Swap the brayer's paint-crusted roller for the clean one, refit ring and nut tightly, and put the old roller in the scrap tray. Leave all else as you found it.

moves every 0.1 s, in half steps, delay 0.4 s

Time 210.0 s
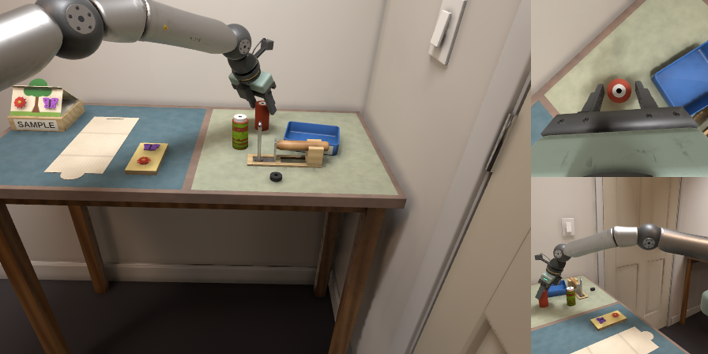C534 R502609493531586541579500439056e424539403

R500500500500500500460
R500498500500500500460
R500500500500500500460
R500500500500500500490
R500500500500500500490
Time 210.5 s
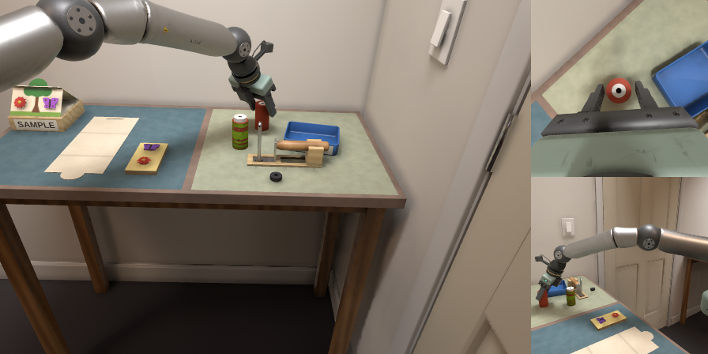C534 R502610493531586541579500439056e424539404

R500500500500500500490
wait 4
R500486500
R500468500
R499438494500504500500
R500414486500506500500
R499406470500506500500e476430488
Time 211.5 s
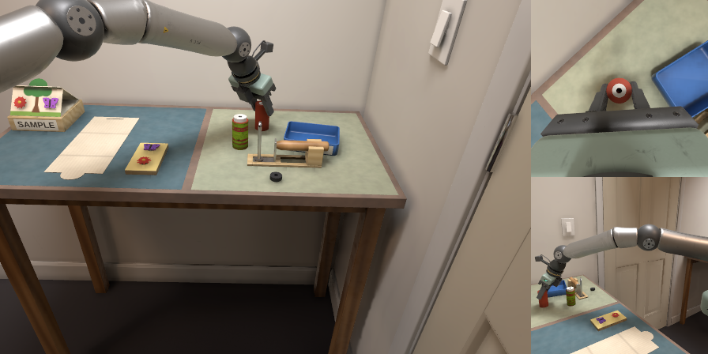C534 R502609493531586541579500439039e424539403

R498414454500506500500
R498426440500508500500
R499436427500508500500
R498452417498506500500
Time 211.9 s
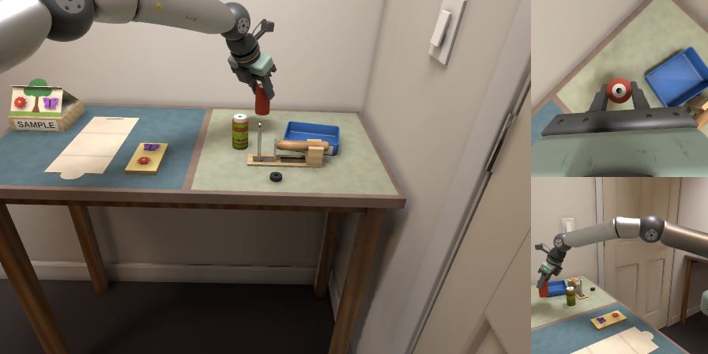C534 R502592489533586540577500436039e420527401

R499464411498506500500
R498476405500506500500
R497488403500506500500
R498510409498508500500
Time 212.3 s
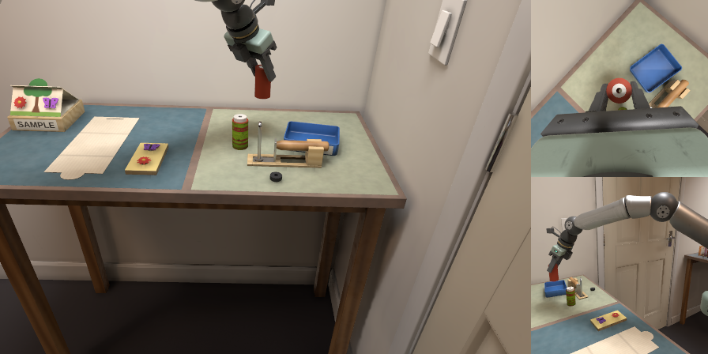C534 R501579476535585539574500433039e415512396

R500528421498508500500
R500530451
R499522484
R500514500
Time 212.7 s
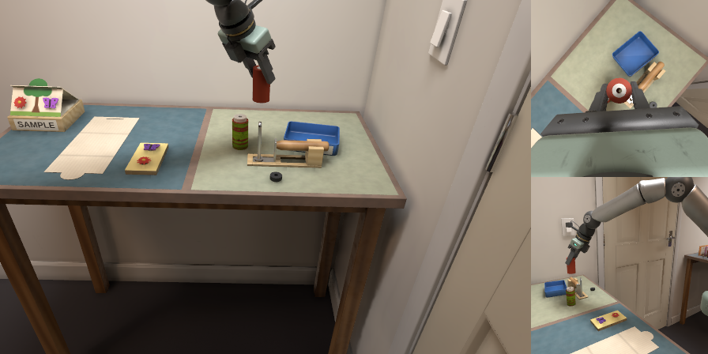C534 R501575455537585537571500429039e410496385

hold
hold
hold
hold
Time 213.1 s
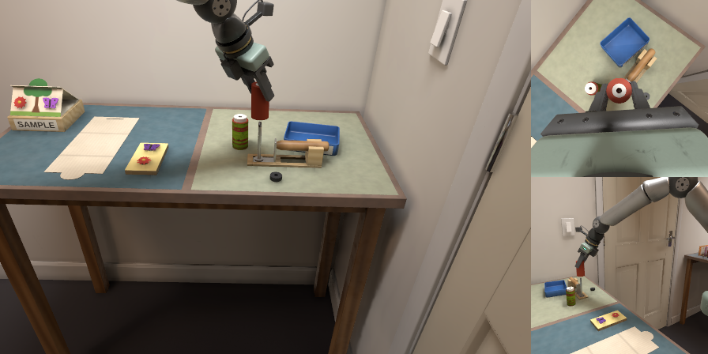C534 R500581446538586535569500427039e410492380

R500504500
R500508500
R500510500
R500510498
R500510500
R500508500
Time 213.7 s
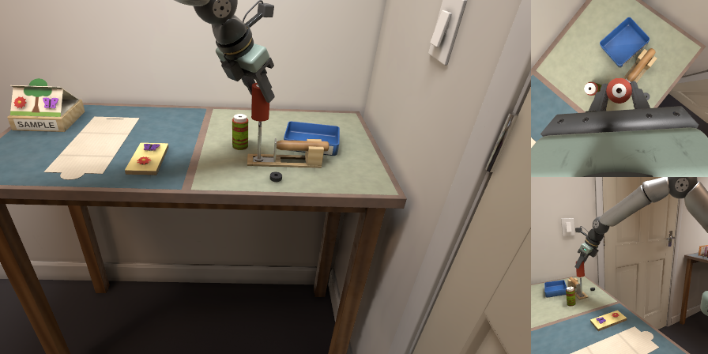C534 R501581446538586535569500427039e410492380

R500508500
R500510500
R498510500
R498510500
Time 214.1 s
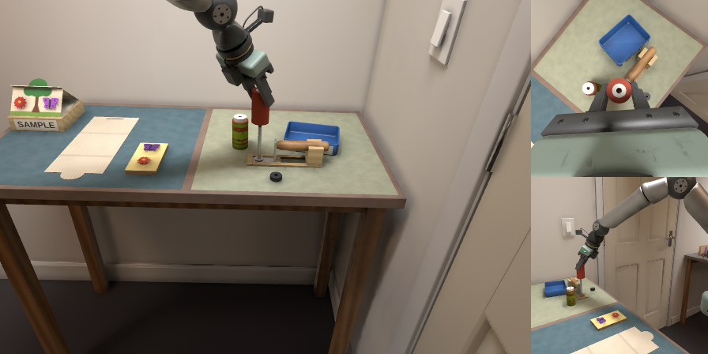C534 R501584446538586535569500427039e411493381

R500508500
R500508500
hold
R500506500
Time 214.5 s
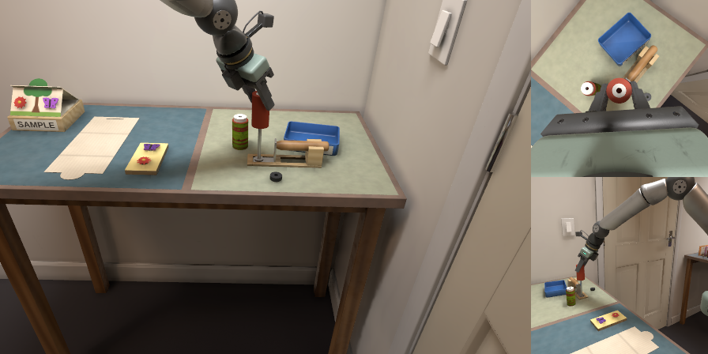C534 R501586446538586535569500427039e411493381

hold
hold
hold
R500502502
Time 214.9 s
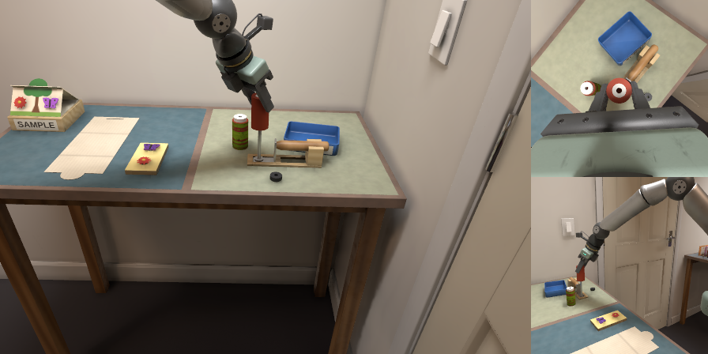C534 R500587446538585536569500427039e412494381

R503502504
hold
R502502502
R500500502502500500500
hold
R499502496
R497502496
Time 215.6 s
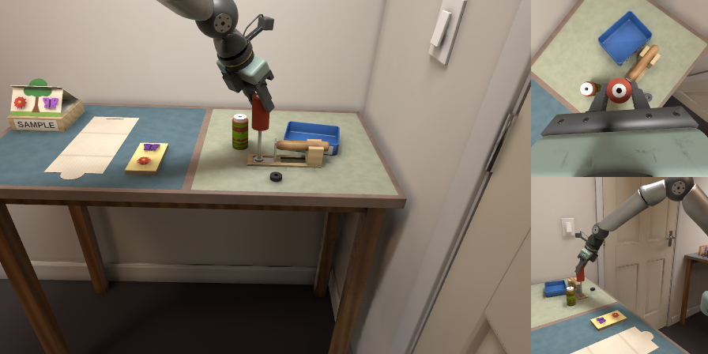C534 R501587447538586535569500427039e412494382

hold
R500500500
hold
hold
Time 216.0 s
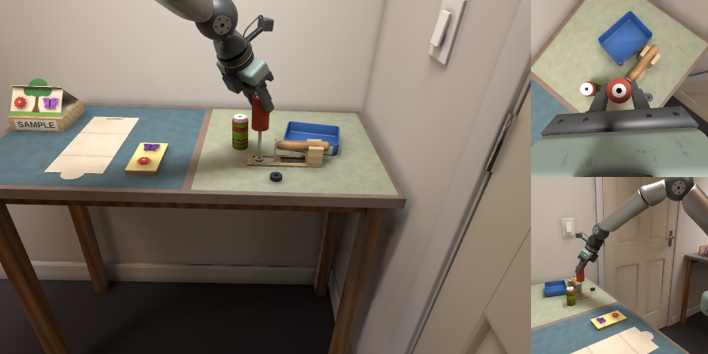C534 R501588446538585536569500427039e412494381

R500512500
R500526500
R500544500
R500554498
R500562498
R498560500
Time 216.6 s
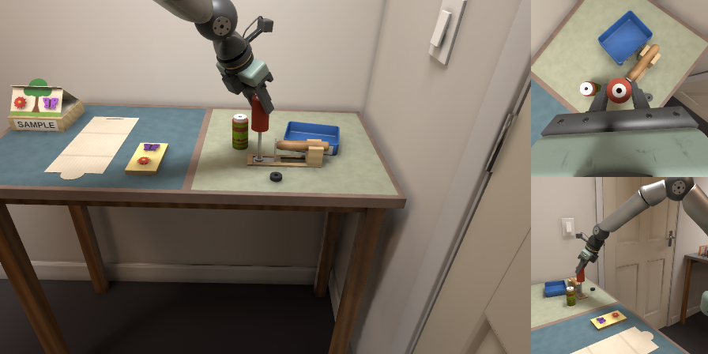C534 R501590446538585536569500427039e413495382

R498548500
R500530500
R500514498
R500504500
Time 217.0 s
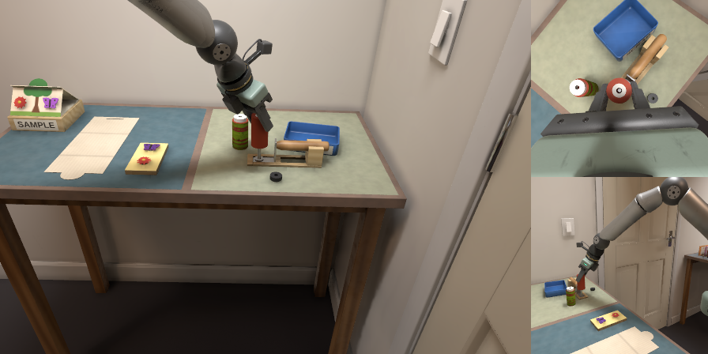C534 R501600446538585536569500427039e417499383

hold
hold
R500500500500500500513
hold
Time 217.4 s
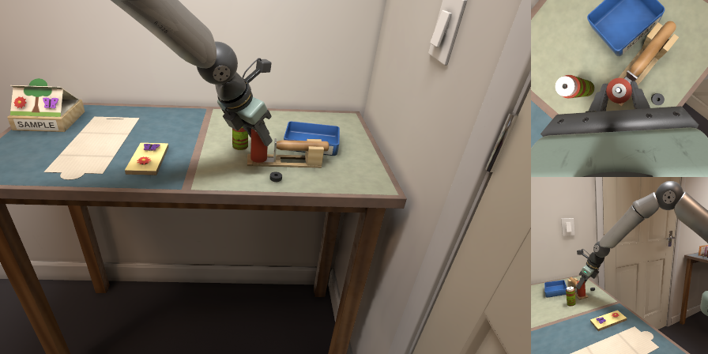C534 R501608446538585536569500427039e420502384

hold
R500500500
hold
hold
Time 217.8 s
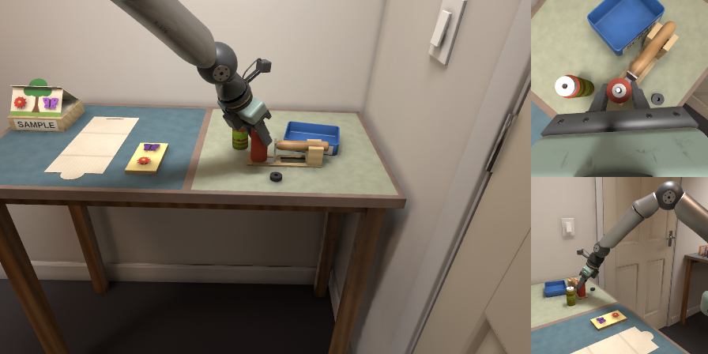C534 R500608446538585536569500427051e420502384

R500480500
R500456500
R500434500e469474497
R496426503498498502500
R483438521493496507500
R470462540488492510500
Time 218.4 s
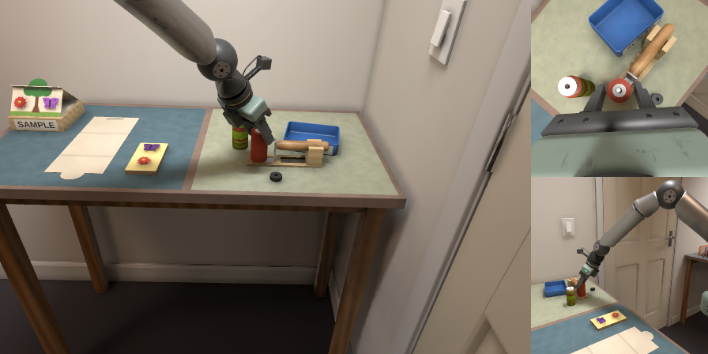C534 R500605446538585536569500427052e419501384

R461486554486490513500
R459498556486490513500
R461514554484490513500
R466526549486490513500
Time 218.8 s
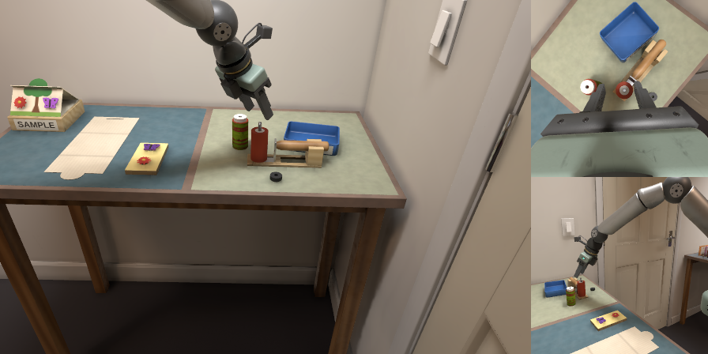C534 R498591449534588534570500429052e413496384

R480530528491494508500
R493524509
hold
R500504500
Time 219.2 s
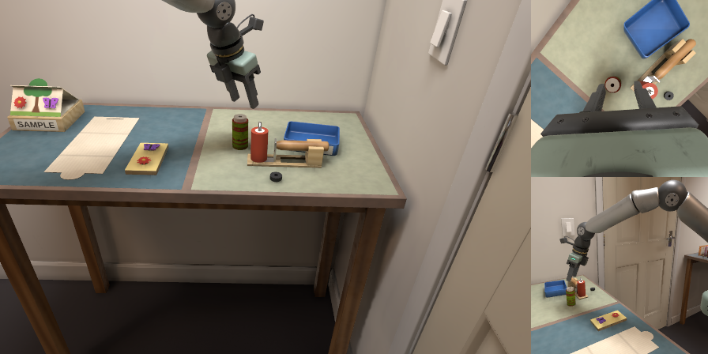C534 R489592461522594525576500435052e410503392

hold
hold
R500518498
R500532498
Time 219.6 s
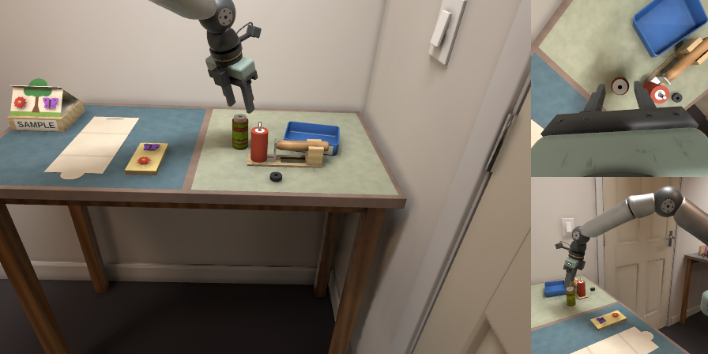C534 R488596464520595523577500436052e411508395

R500532500
R500520500
R500510500
hold
hold
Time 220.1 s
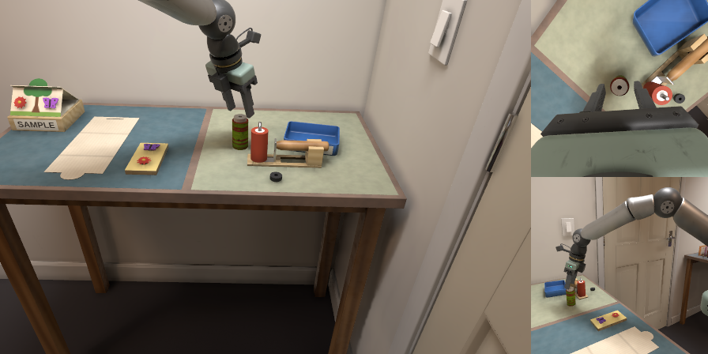C534 R488599464520595524577500436052e412509396

hold
R500500500500500500460
R500500500500500500460
R500500500500500500460
R500500500500500500490
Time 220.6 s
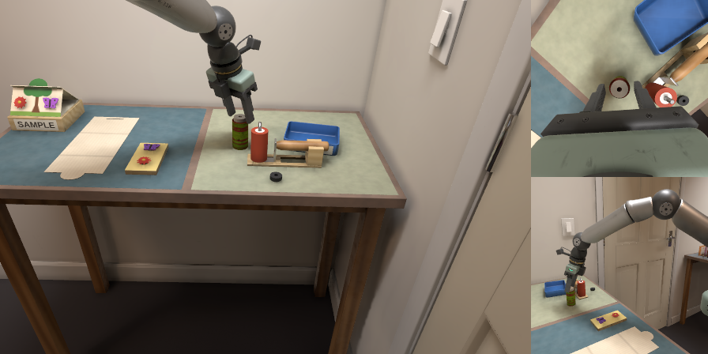C534 R488602464520595524577500436052e412510396

R500500500500500500490
R500500500500500500490
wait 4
R500486500
R502470498
R508448488500504500500
R518434475500508502500
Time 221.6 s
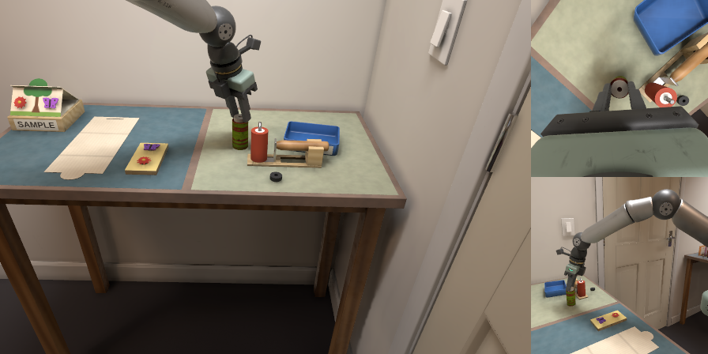C534 R488602464520595524577500436030e412510396

R533442454500510500500
R544464438500512500500
R546494435500510500500
R543516442500510500500
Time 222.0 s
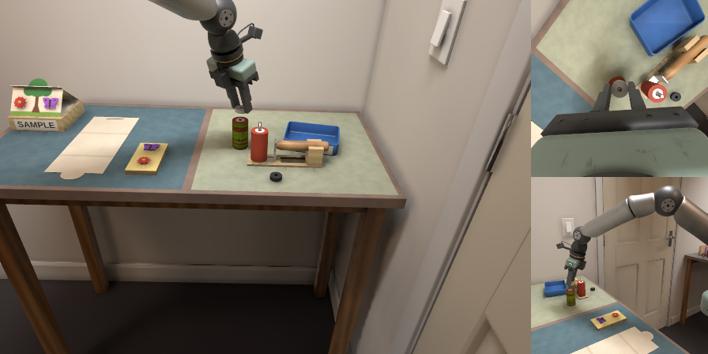C534 R489594462520595523576500435030e412507395

R526526465
R508522488
hold
R498504500
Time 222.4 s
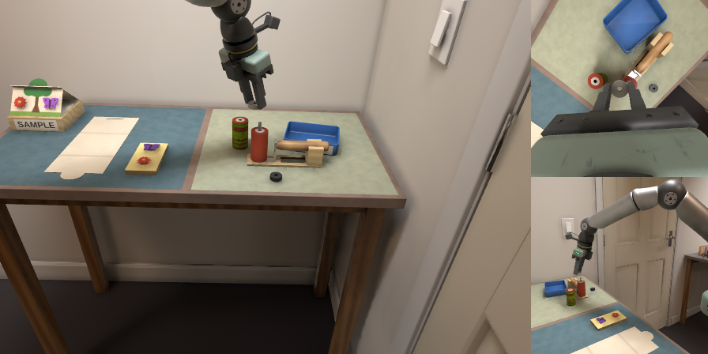C534 R498588449522595522570500429030e414502389

hold
hold
hold
R500504500
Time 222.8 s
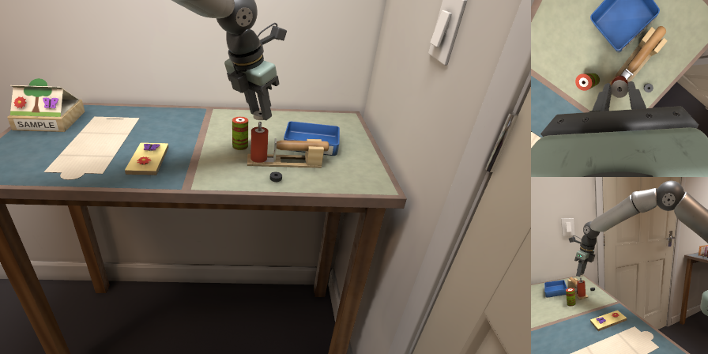C534 R500592446522595521569500427030e416503388

R500510500
R500512500
R500510500
R500510500
R500510500
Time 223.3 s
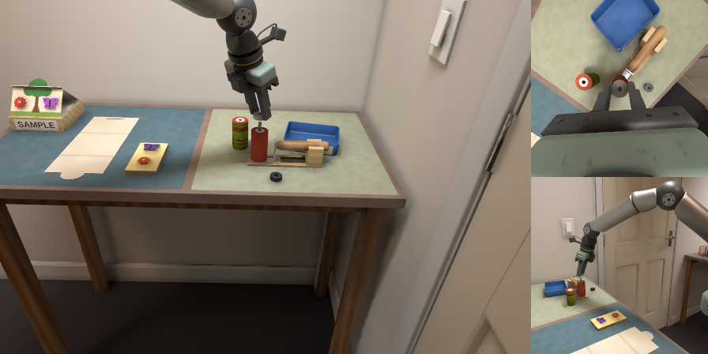C534 R500592446522595521569500427030e416503388

R500510500
R500510500
R500510500
R500510500
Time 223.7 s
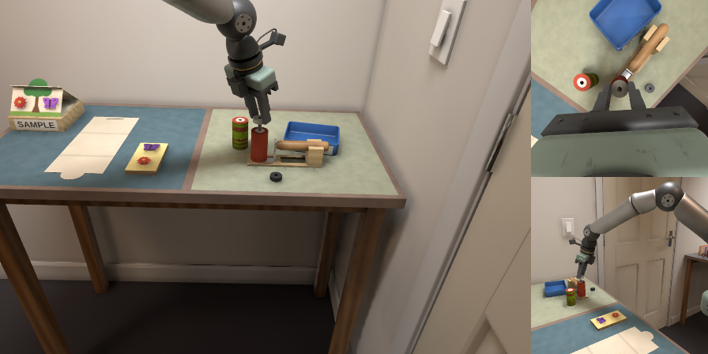C534 R500595446522595521569500427030e416504388

R500510500
R500508500
R500506500
hold
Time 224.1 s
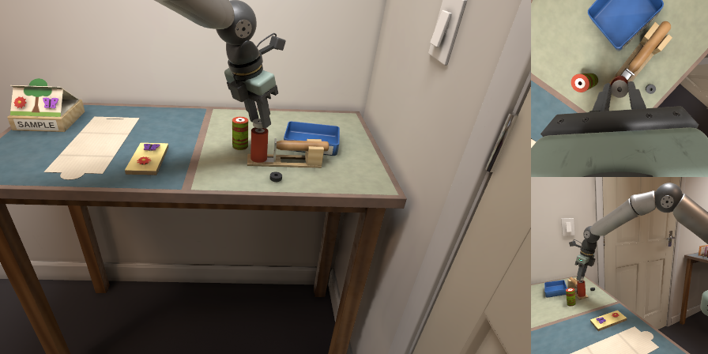C534 R500597446522595521569500427030e417504389

hold
hold
R500506500
R500510500
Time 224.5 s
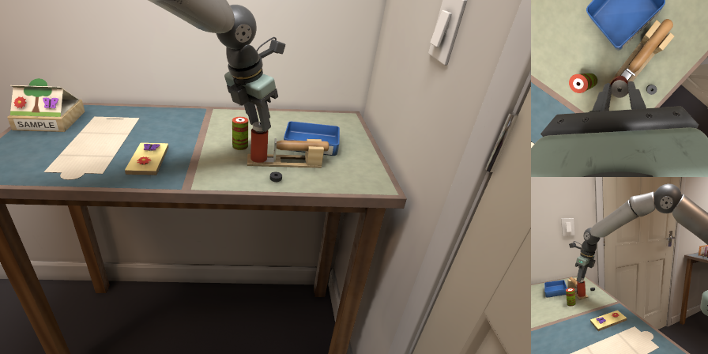C534 R500599446522595521569500427030e417505389

R500508500
hold
hold
R500502500500500500515
hold
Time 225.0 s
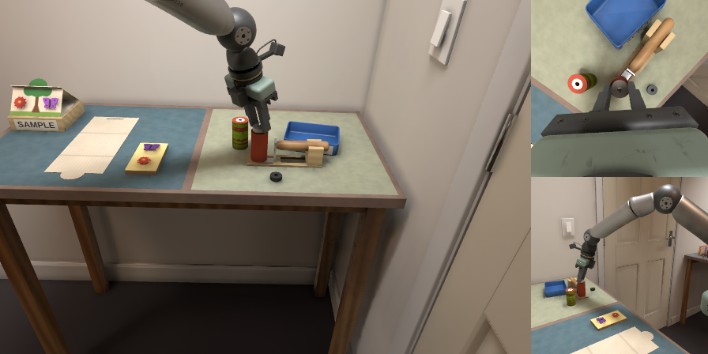C534 R500600446522595521569500427030e418506389

hold
R500500500
hold
hold
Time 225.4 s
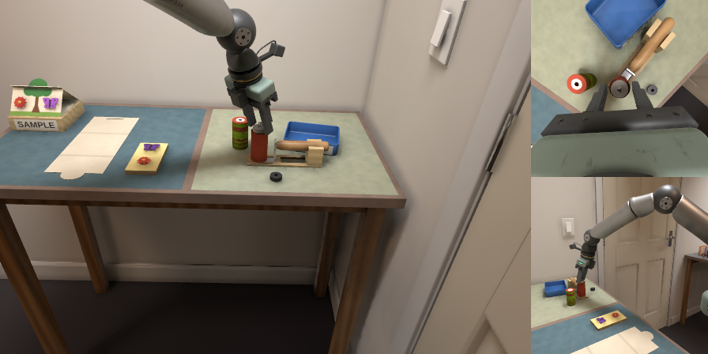C534 R500600446523595521569500427045e418506389

R500490500
R500478500
R500466500
R502462498498496500500
R510466478495474505500e515490481
R521476458489452508500
R527496447487442508500
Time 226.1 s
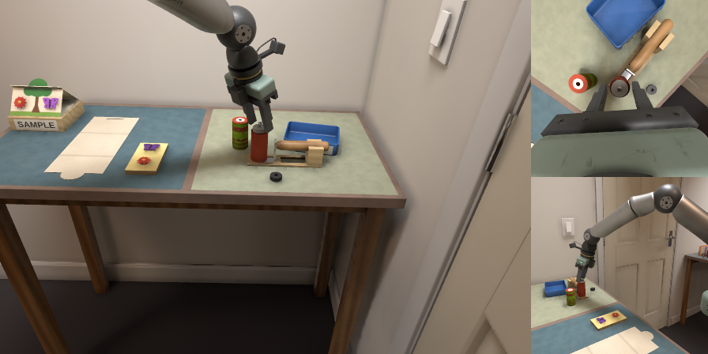C534 R500598446523595521569500427045e417505389

R525514447485438509500
R526530449485440507500
R523540455485440505500
R516550465484440503500
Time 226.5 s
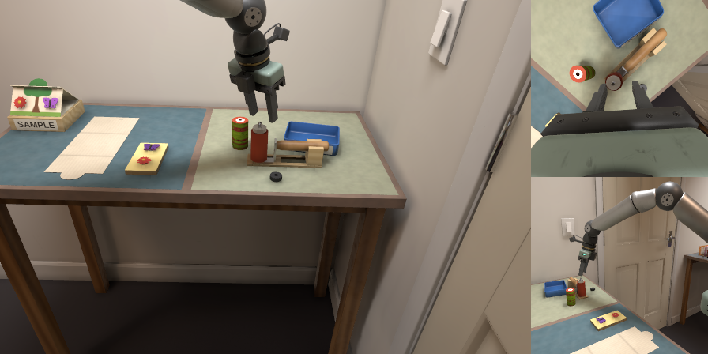C534 R503591439514597520585499447045e423503383

R514558473484440501500
R507562483486440498500
R505560491485444496500
R502546498491466495500
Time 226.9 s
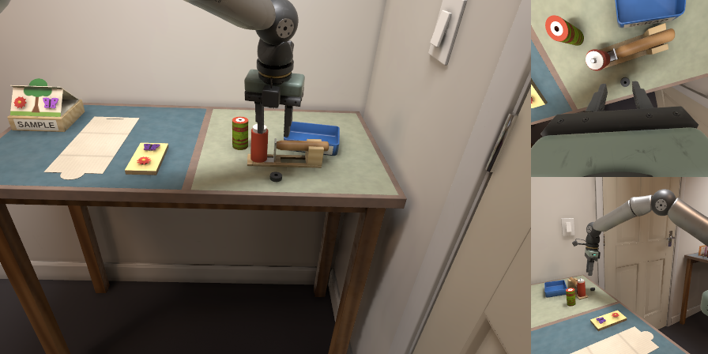C534 R507597430502599513599500485045e432508380

R500530500498490498500
hold
R500504500500500500500
hold
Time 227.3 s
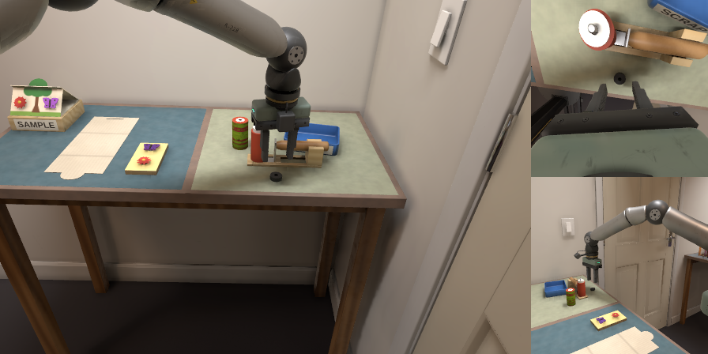C534 R509610425499600502595500531045e438518381

hold
R500518500
R500536500
R500538500
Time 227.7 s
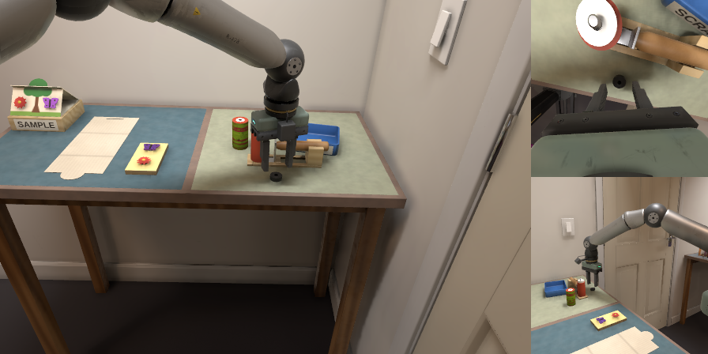C534 R509614425500600500594500535045e438520382

R500524500
R500512500
R500504500
hold
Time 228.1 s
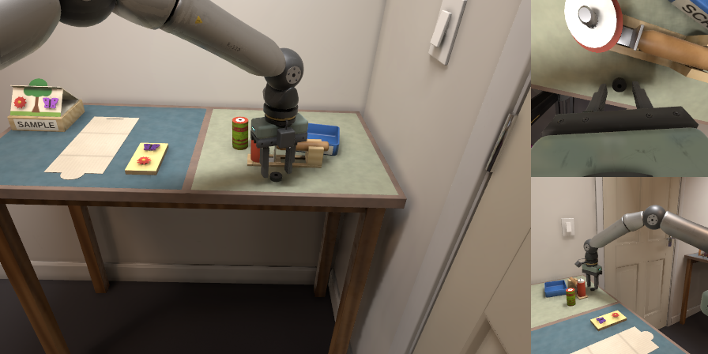C534 R509620425500600500594500535045e439523383

hold
R500500500500500500460
R500498500500500500460
R500498500500500500472
hold
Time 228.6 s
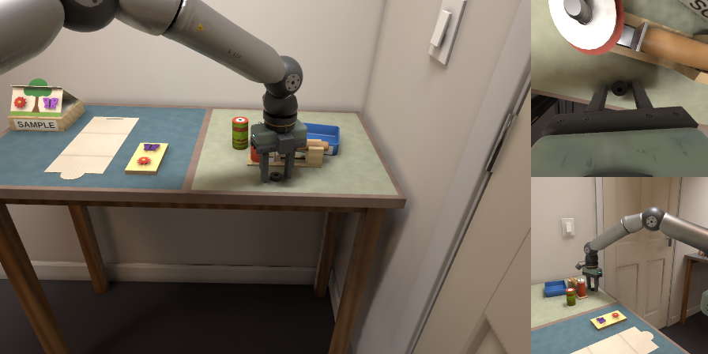C534 R509621425500600500594500535045e440523383

hold
hold
hold
hold
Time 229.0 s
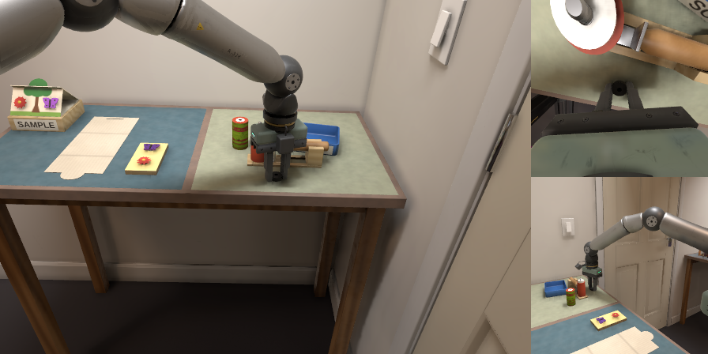C534 R509621425500600500594500535025e440523383

R500486500
R500470500500496500500
R500452500500474500500
R498442502500452500500
R497436507500440500500
R494436511500438500500
R491438516500440500500
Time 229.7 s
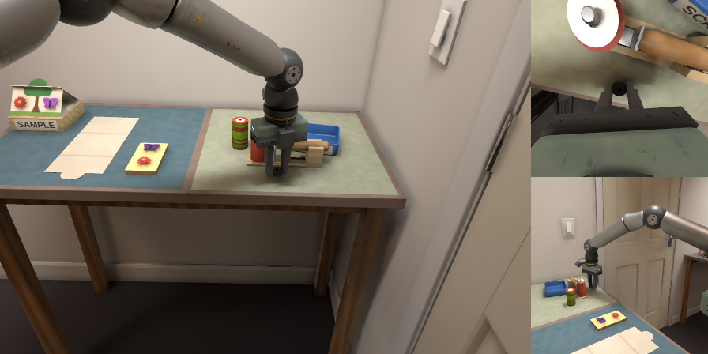C534 R509617425500600501592500539025e439521382

R488440522500440500500
R485444531500438500500
R482452536500440500500
R477462545500440500500
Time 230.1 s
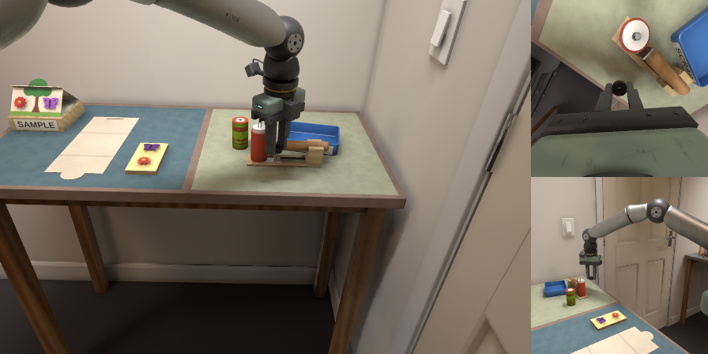C534 R508603427500600501566500575025e438515378

R474474551500440500500
R474494551500438500500
R476512547500442500500
R485522529500466500500
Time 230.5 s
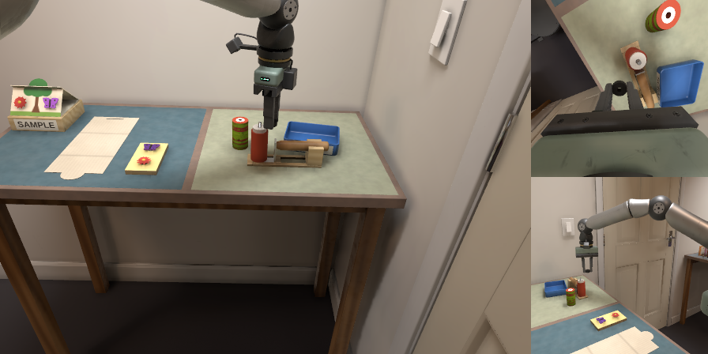C534 R504590436500600500519500598025e436513378

R495522509e496508511
R500514498
hold
hold
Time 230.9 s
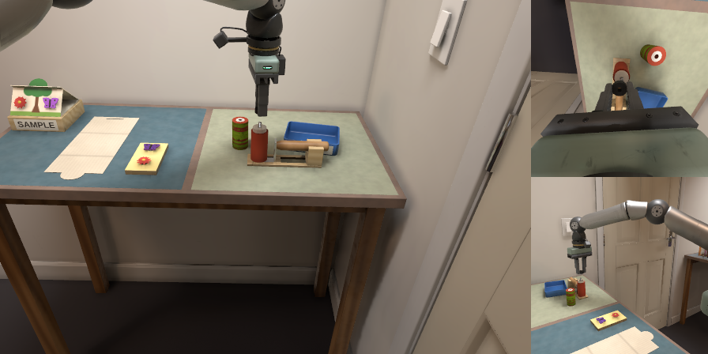C534 R499590445500600500481500598025e436516382

hold
hold
R502504502
R503508504
R502510502
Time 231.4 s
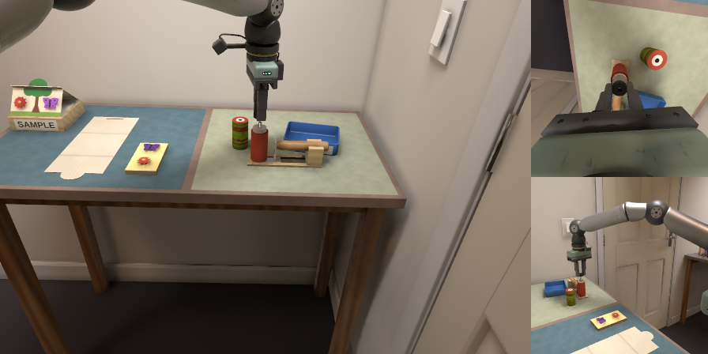C534 R499593445500600500480500598025e436517383

R500510500
R500510500
R500512500
R500512500
R500510500
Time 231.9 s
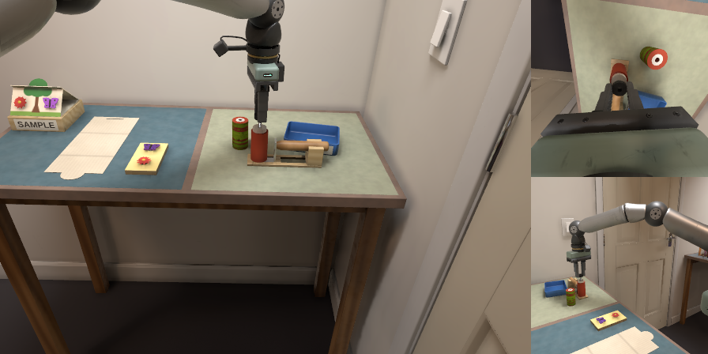C534 R499594445500600500480500598025e436518383

hold
hold
R500502500500520500500
R500502500500546500500
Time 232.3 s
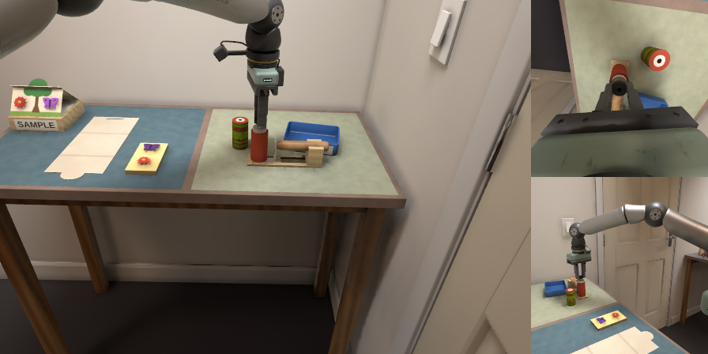C534 R499597445500600500480500598025e436519384

R500504500500574500500
R500504500500598500500
R500504502500610500500
R500502502500612500500
